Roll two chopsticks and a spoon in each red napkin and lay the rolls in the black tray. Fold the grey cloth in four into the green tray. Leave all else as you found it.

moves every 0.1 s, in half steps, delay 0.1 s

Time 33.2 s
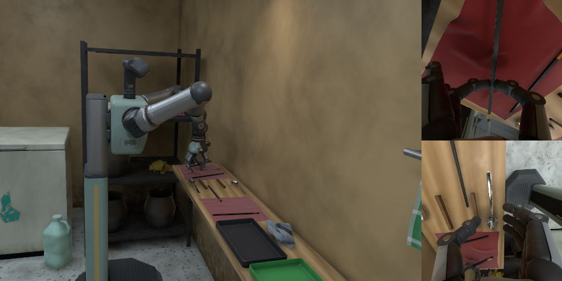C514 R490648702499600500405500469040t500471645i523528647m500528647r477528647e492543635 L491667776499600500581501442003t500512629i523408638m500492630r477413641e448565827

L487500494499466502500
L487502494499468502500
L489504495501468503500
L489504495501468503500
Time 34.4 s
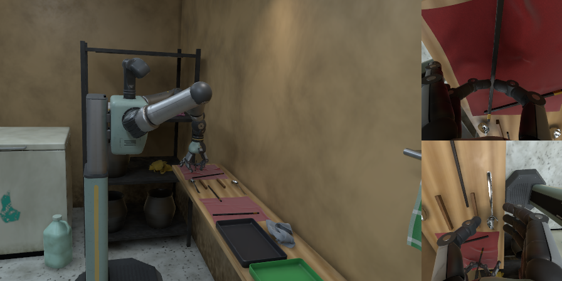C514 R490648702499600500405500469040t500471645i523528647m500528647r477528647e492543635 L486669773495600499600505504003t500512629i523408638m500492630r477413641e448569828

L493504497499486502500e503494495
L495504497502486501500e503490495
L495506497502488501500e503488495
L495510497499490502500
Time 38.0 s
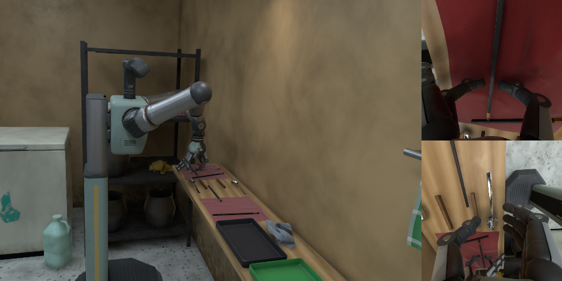C514 R490648702499600500405500469040t500471645i523528647m500528647r477528647e492543635 L483677772492600498595509531020t500520629i523397629m500482630r477398630e450571826

L500494500
L500488500r500500499
L498484499
L498482499r500499499
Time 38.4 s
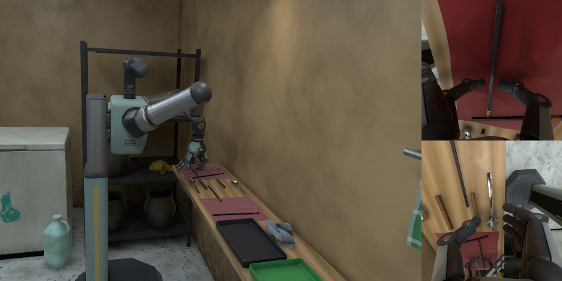C514 R490648702499600500405500469040t500471645i523528647m500528647r477528647e492543635 L484675772492600498595509531020t500520629i523397629m500482630r477399630e450571826

L501482498
L501484498
L498490499500498500500
L500494500
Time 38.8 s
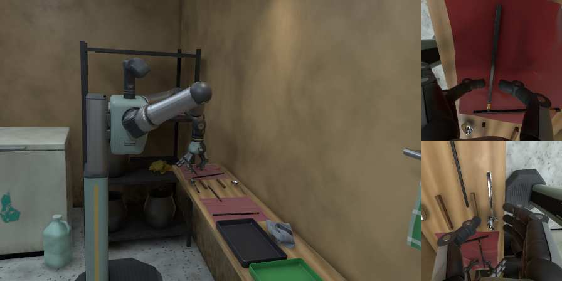C514 R490648702499600500405500469040t500471645i523528647m500528647r477528647e492543635 L484671772492600498595509531020t500520629i523397629m500482630r477397629e449568826

L502496496500494500500
L503496495501490498500
L505496494501486498500
L507496494501482498500
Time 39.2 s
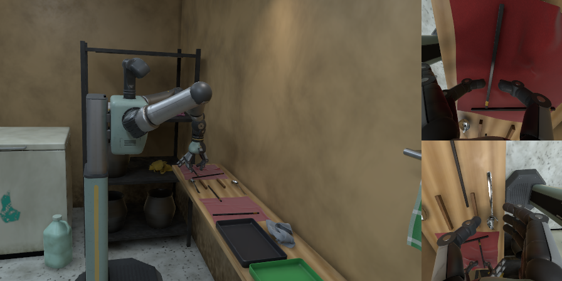C514 R490648702499600500405500469040t500471645i523528647m500528647r477528647e492543635 L485670771492600498593508537020t500520629i523397629m500482630r477397629e449568826

L508498493500478500500
L509498491500476500500
L509498491501476498500
L510496489499472497500
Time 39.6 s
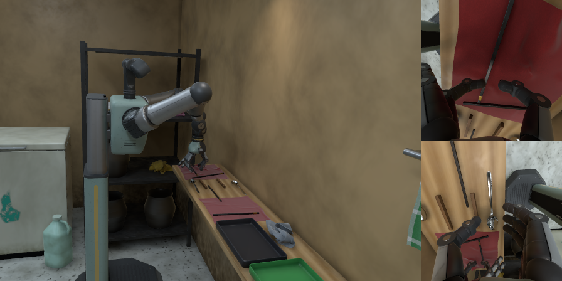C514 R490648702499600500405500469040t500471645i523528647m500528647r477528647e492543635 L487669769494600497584507554020t500520629i523397629m500482630r477397629e450569825

L510496489499470497500
L511498490501468498500
L512498488501468498500
L512498488501466498500e506496492
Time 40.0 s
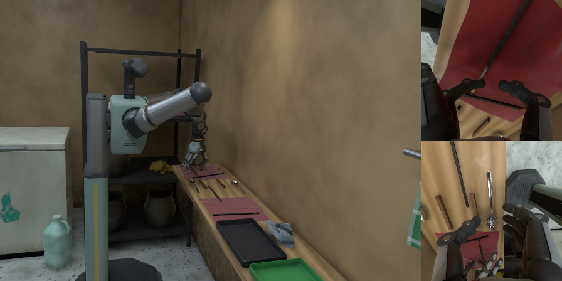C514 R490648702500600500405500469040t500471645i523528647m500528647r477528647e492543635 L490668767496600496571506570020t500520629i523397629m500482630r477397629e451570825

L512500488499464497500
L512500488499464497500
L512500488498464499500e508496488
L515500487498464499500e508482484
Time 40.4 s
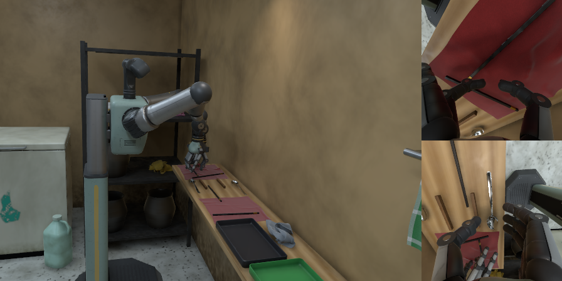C514 R490648702500600500405500469040t500471645i523528647m500528647r477528647e492543635 L493668764498600495549505587020t500520629i523397629m500482630r477397629e452570824

L515498487498466499500
L512498488500466500500
L512500488500466500500
L514500489498466499500
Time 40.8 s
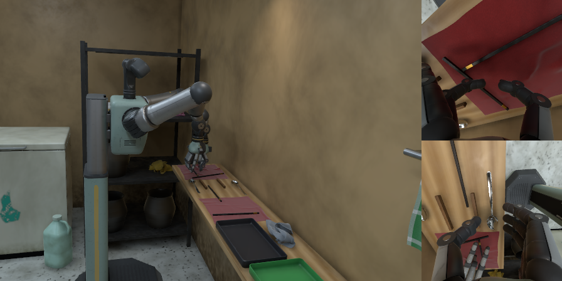C514 R490648702499600500405500469040t500471645i523528647m500528647r477528647e492543635 L496667762500600494524506597020t500520629i523397629m500482630r477397629e454569821

L512502488498468499500
L512502488498470499500
L512502488498470499500
L512506488500468500500t500499500
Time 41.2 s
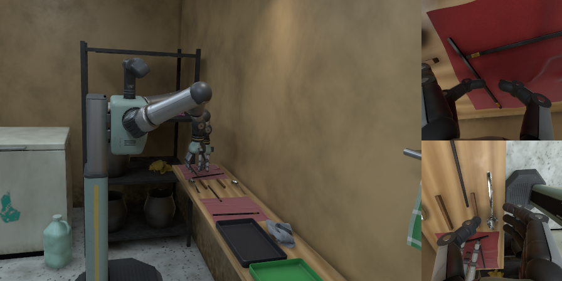C514 R490648702500600500405500469040t500471645i523528647m500528647r477528647e492543635 L500667759502600493497507600020t500520629i523397629m500482630r477397629e456572819

L515508487499466502500
L515510487497466501500
L515512487498466499500e510510489
L515512487498466499500e510506485
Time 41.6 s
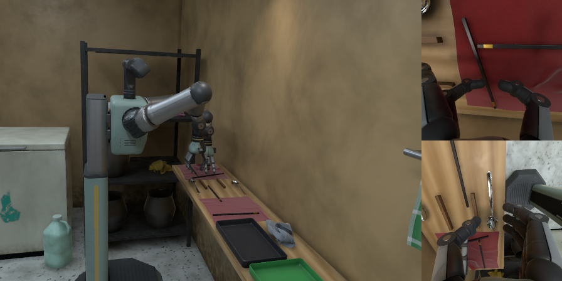C514 R490648702499600500405500469040t500471645i523528647m500528647r477528647e492543635 L503669756503600493474507596019t500519629i523397629m500482630r477397629e458574817

L514512489497468501500
L512512488497472501500
L511508490500476500500
L510508494500480500500
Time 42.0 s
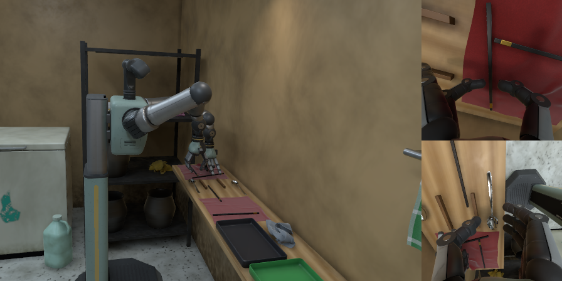C514 R490648702500600500405500469040t500471645i523528647m500528647r477528647e491544634 L507671754504600493450508586019t500519629i523397629m500482630r477397629e460577813

L504506495498488499500
hold
L497500501500500500500
L497500501
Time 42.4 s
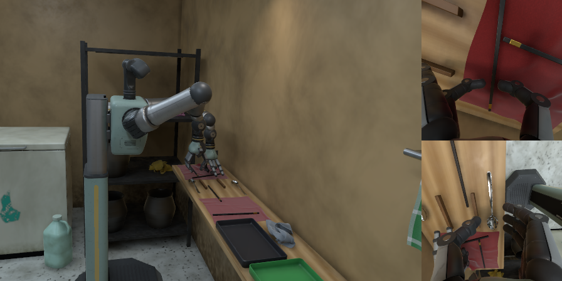C514 R490648702499600500405500469040t500471645i523528647m500528647r477528647e492544634 L508672753504600493446509584019t500519629i523397629m500482630r477397629e461578813

L498502499
L498506499
L498508499
L497512501
L497514501
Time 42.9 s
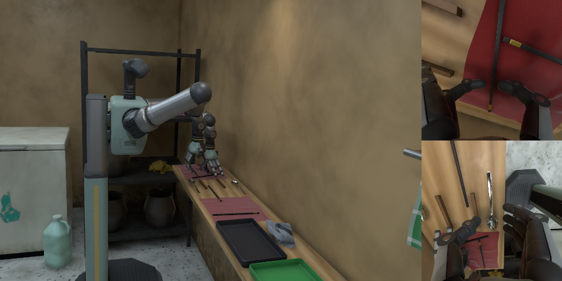C514 R490648702499600500405500469040t500471645i523528647m500528647r477528647e492544634 L508673753504600493446508584019t500519629i523397629m500482630r477397629e461578812

L498514499
L498514499
L497512501
L497510501
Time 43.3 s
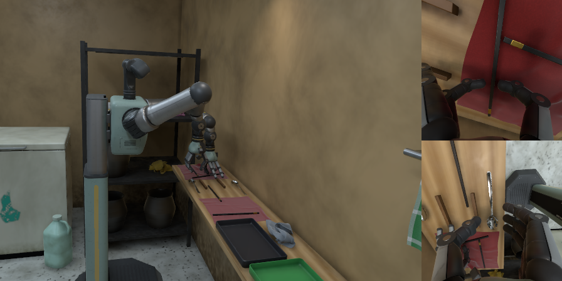C514 R490648702499600500405500469040t500471645i523528647m500528647r477528647e492544634 L508676753504600493446508584019t500519629i523397629m500482630r477397629e461580812

hold
hold
L498502499
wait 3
L497504501
hold
L498504499
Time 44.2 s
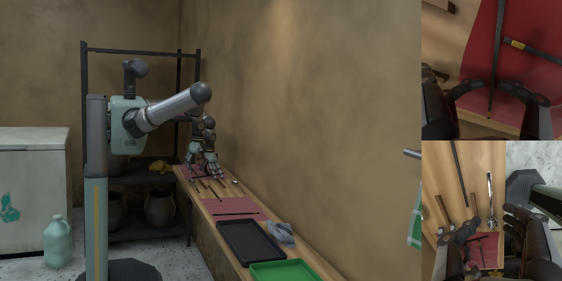C514 R490648702500600500405500469040t500471645i523528647m500528647r477528647e492544634 L508677753504600493446508584019t500519628i523397629m500482630r477397629e461581812

Lt500500501
hold
Lt500499501m500502500
Lt500496500m500505500
hold
Lt500496500m500505500
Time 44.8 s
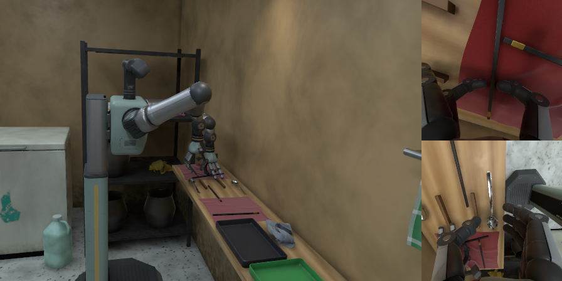C514 R490648702499600500405500469040t500471645i523528647m500528647r477528647e492544634 L508677753504600493446508584014t500517628i523397629m500485630r477397629e461581812

Lt500497501m500505500
Lt500497501m500505500
Lt500497501m500505500
Lt500497500m500505500
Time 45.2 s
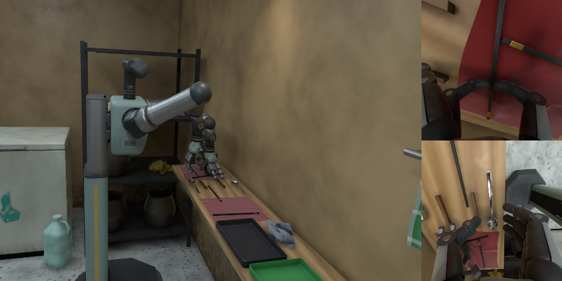C514 R490648702499600500405500469040t500471645i523528647m500528647r477528647e492544634 L508677753504600493446508584005t500513629i523397629m500490631r477397629e461581812

Lt500500499m500503498r500501501
Lt500497498i500503503m500506496r500505505
Li500507506r500506505
Li500508506r500506505
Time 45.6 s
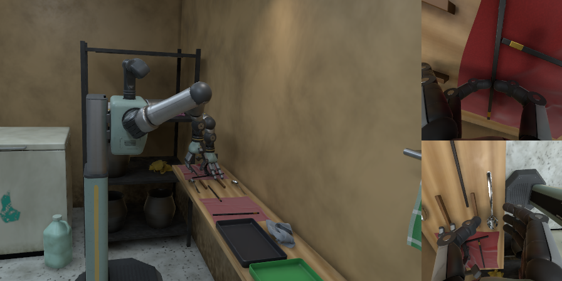C514 R490648702499600500405500469040t500471645i523528647m500528647r477528647e492544634 L508677753504600493446508584003t500512628i523399631m500492630r477399631e461581812

Li500507505r500506504
Li500506504r500503502
Li500507504r500501501
Li500507504
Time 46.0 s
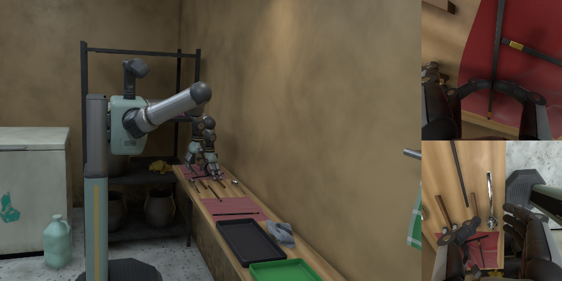C514 R490648702499600500405500469040t500471645i523528647m500528647r477528647e492544634 L508677753504600493446508584002t500512628i523409638m500492630r477411640e461581812

L499498502i500507504
L499492502
L498486499i500505503
L496484498
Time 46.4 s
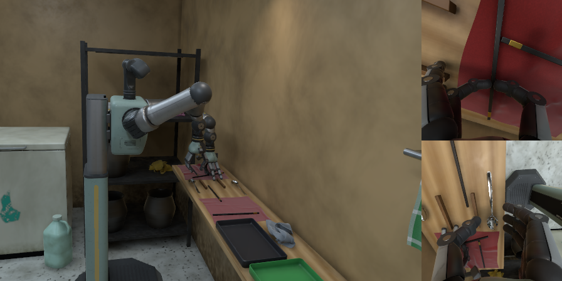C514 R490648702499600500405500469040t500471645i523528647m500528647r477528647e492544634 L508676753504600493446508584002t500512628i523415642m500492630r477408638e461581812

L498484499
L498484499
L497486501
L497488501
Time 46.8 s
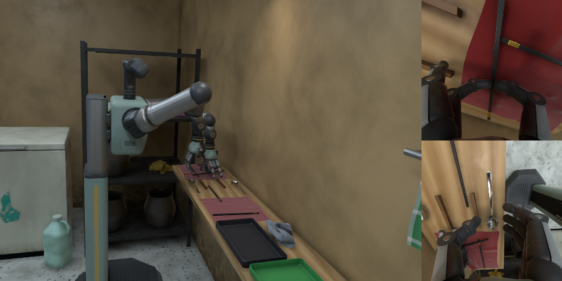C514 R490648702499600500405500469040t500471645i523528647m500528647r477528647e492544634 L508672753504600493446509584002t500512628i523418643m500492630r477408638e461579812

hold
L500498500
hold
hold
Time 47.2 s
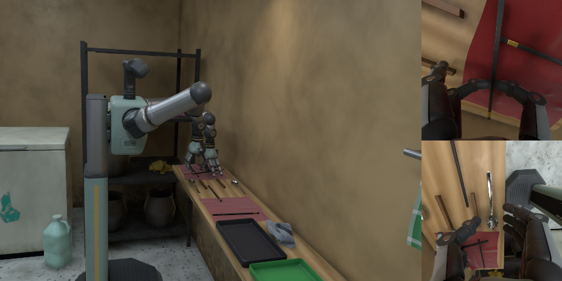C514 R490648702499600500405500469040t500471645i523528647m500528647r477528647e492544634 L508671753504600493446508584002t500512628i523418643m500492630r477408638e460578813

L493498506500510500500
L489492510502518501500
L487488514503524499500
L485488517503528499500e490476513
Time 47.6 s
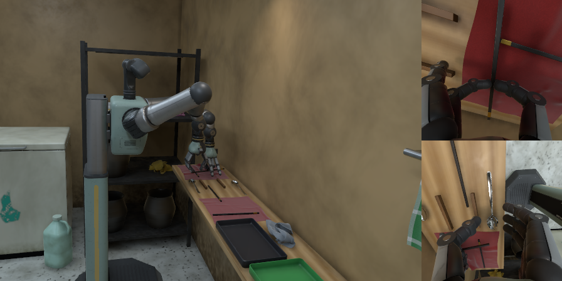C514 R490648702499600500405500469040t500471645i523528647m500528647r477528647e492544634 L506669755503600493456508590002t500512628i523418643m500492630r477408638e459576814

L485490517502530501500
L484492515502532501500
L484496515502530501500
L487498514500528500500
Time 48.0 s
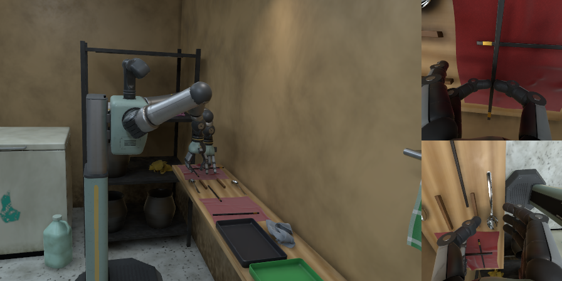C514 R490648702499600500405500469040t500471645i523528647m500528647r477528647e492544635 L504667758502600494476507597002t500512628i523418643m500492630r477408638e458573816

L488502512500530500500
L486502511502530501500
L486502511502530501500
L488502512502532501500
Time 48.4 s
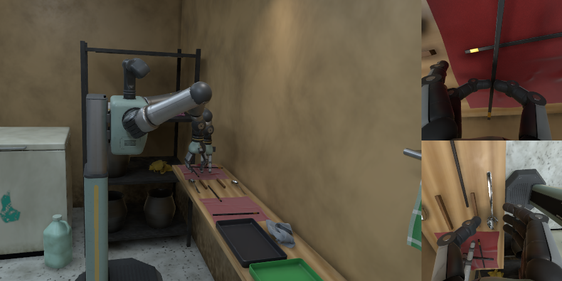C514 R490648702499600500405500469040t500471645i523528647m500528647r477528647e492544635 L501667761500600494498506600002t500512628i523418643m500492630r477408638e456571818

L488502512502532501500
L487502509502532501500
L487502509500534500500
L487502509499534502500e496488503
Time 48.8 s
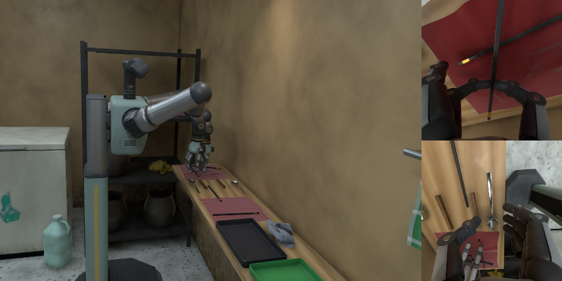C514 R490648702499600500405500469040t500471645i523528647m500528647r477528647e492544635 L499667763498600495523505597002t500512628i523418643m500492630r477408638e455570819

L487502509501532503500e497484501
L489502510502532501500e497488501
L487504509500532500500e494490504
L487502509499532502500e496494505
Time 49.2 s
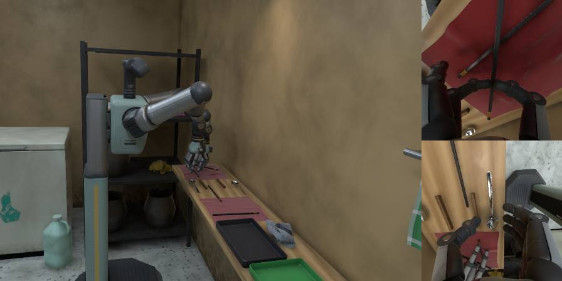C514 R490648702499600500405499469040t500471645i523528647m500528647r477528647e492543635 L496668766496600496550506587002t500512628i523418643m500492630r477408638e454567820

L487502509499530502500e496494503
L489504508499530502500
L489504508499530502500
L490502506500528500500
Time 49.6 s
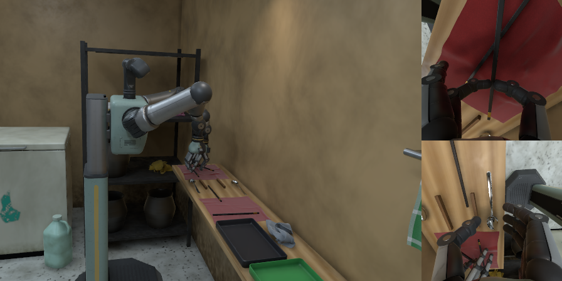C514 R490648702499600500405499469040t500471645i523528647m500528647r477528647e492543635 L494668767493600496567507574002t500512628i523418643m500492630r477408638e454566820

L489504508500526500500
L488504506499524502500
L489504504499522502500
L491504505499522502500
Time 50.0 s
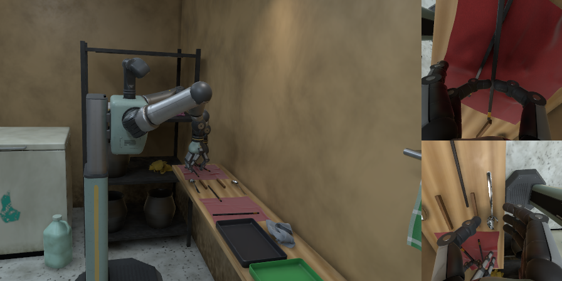C514 R490648702499600500405500469040t500471645i523528647m500528647r477528647e492543635 L492669769492600497581508558002t500512628i523418643m500492630r477408638e453565821

L491504505497520501500
L493504506497518501500
L493504506500514500500
L495504502500512500500
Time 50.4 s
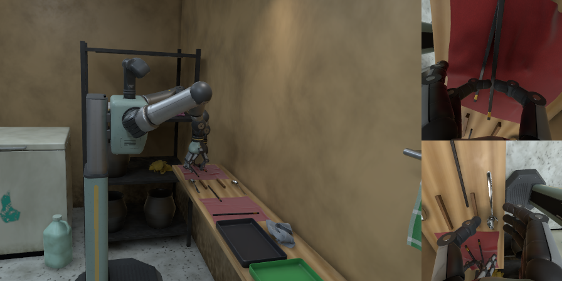C514 R490648702499600500405500469040t500471645i523528647m500528647r477528647e492543635 L490669770490599497588510546002t500512628i523418643m500492630r477408638e452565821

L496506500499512502500
L495508502497510501500
L495510502498508499500
L495512502500508500500
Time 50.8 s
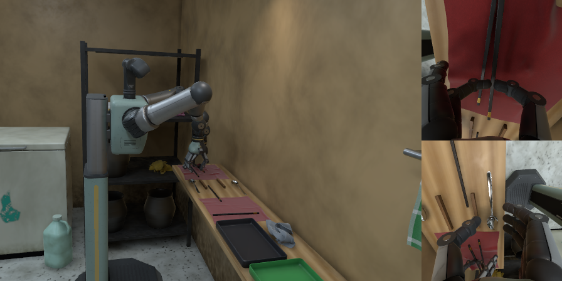C514 R490648702499600500405500469040t500471645i523528647m500528647r477528647e492543635 L490671771490599497592511539002t500512628i523418643m500492630r477408638e452565822

L495514502500508500500
L496514500497508501500
L496514500497506501500
L495514502500504500500
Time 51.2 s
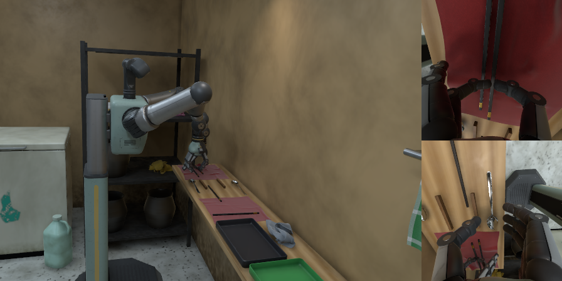C514 R490648702499600500405500469040t500471645i523528647m500528647r477528647e492543635 L489673771489599496593512534002t500512628i523418643m500492630r477408638e453567822

L496512503500504500500
L497508501500504500500
L498504499
L496502498500502500500
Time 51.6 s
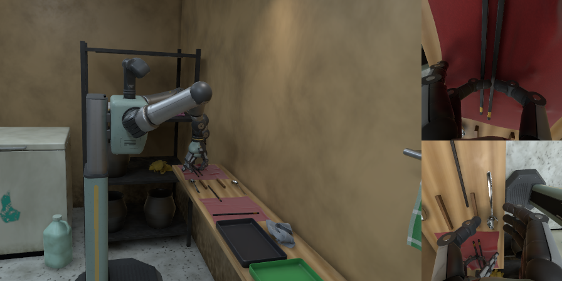C514 R490648702499600500405500469040t500471645i523528647m500528647r477528647e492543635 L489675771488599497594512531002t500512628i523418643m500492630r477408638e453568822

hold
L498502499
Lt500498499m500504498
Lt500499500m500501500
Lt500501500m500499500
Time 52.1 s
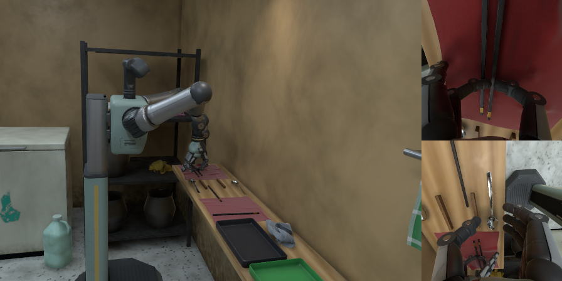C514 R490648702499600500405500469040t500471645i523528647m500528647r477528647e492543635 L489675771488599497594512530002t500512628i523418643m500492630r477408638e453568821

hold
Lm500499499
Lt500502500
Lt500504500m500497500
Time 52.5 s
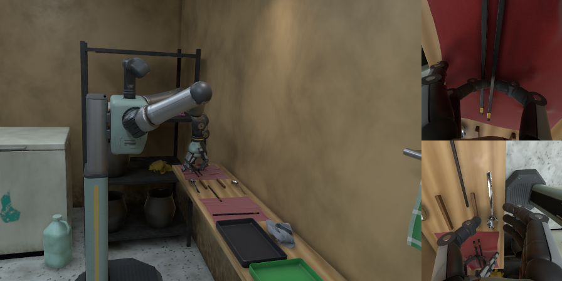C514 R490648702499600500405500469040t500471645i523528647m500528647r477528647e492543635 L489675771488599497594512530005t500513629i523418643m500491630r477408638e453568821

Lt500505500i500492496m500494500r500496497
Lt500503500i500487492r500494496
Li500487491r500492493
Li500489492r500494495
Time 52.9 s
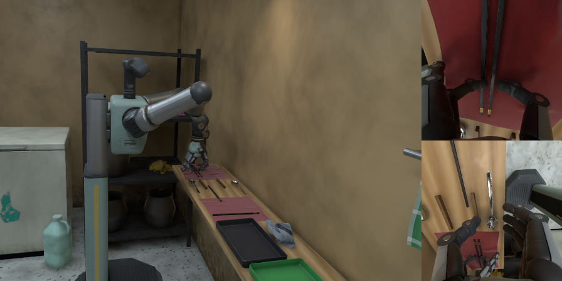C514 R490648702499600500405500469040t500471645i523528647m500528647r477528647e492543635 L489675771488599497594512531014t500517629i523409638m500486630r477405636e453568821

Li500491493r500494495
hold
Li500497497
hold
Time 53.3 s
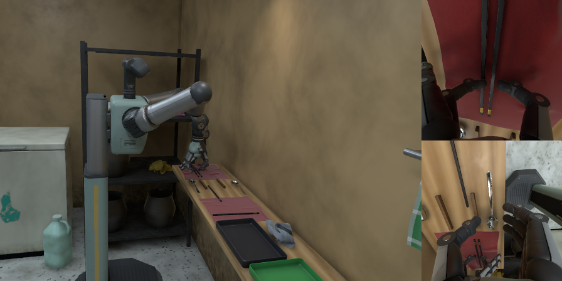C514 R490648702499600500405500469040t500471645i523528647m500528647r477528647e492543635 L489675771488599497594512531015t500518628i523399631m500485630r477398630e453568821

Li500499499
hold
L498500499
L498496499e499490497
L498490499e498488499
